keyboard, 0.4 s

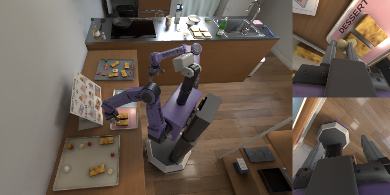R 85 861 862, 0 100 0, 57 0 82, 94. L -233 961 495, -1 100 -1, 85 1 52, 28. Base. Camera 1044, 2 80 60, 100 -2 0

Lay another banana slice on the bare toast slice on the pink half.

L> d17 r1 w43 q1 x1
